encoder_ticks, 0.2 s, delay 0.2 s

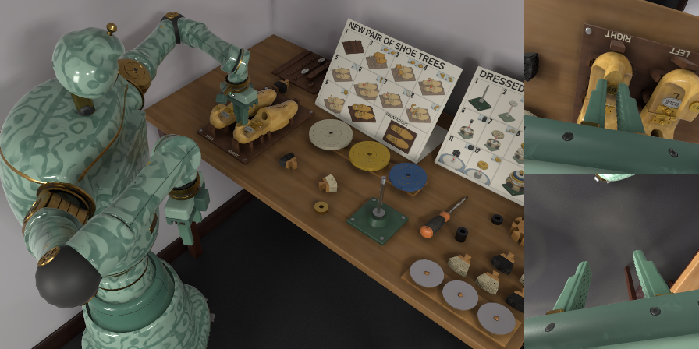R joints 143 49 -107 130 -89 104 -133, 337 -186 1120, -1 0 -100, 7 100 0, 53. L joints 62 85 -52 132 125 -112 135, 344 363 966, 0 -1 -100, -80 60 0, 14. Torso joints 299. Base. Camera 624 -868 1982, -13 70 -71, 99 13 -6
3679,2604,829,3522,1033,3235,530,53,2749,3021,1452,3554,3472,771,3588,14,299,0,0,2048

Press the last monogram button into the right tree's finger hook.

3680,2604,830,3521,1034,3237,529,53,2751,3020,1453,3555,3476,766,3592,6,299,0,0,2048
